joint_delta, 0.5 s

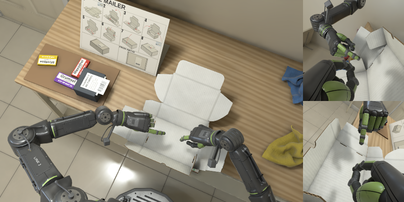R joints 50 34 -49 104 77 -82 -24, 434 -81 898, -5 -6 -100, 18 98 -7, 0, tips 33 78 95, 29 110 121, 5 40 64, -10 38 58, -22 38 54. L joints 52 63 -73 112 122 -26 -85, 439 122 893, 40 -39 -83, 3 91 -42, 0, tips 32 -78 95, 29 -109 122, 5 -40 64, -10 -37 59, -22 -37 55. Torso joints 409. Base. Camera 117 -10 2058, 34 14 -93, 37 -93 0

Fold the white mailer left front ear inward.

R442467461442437574454500i500500500m500500500r500500501l500500500 L108572840472875429001500t500500501i500501500m500500500r500500500l500500500 B500500500
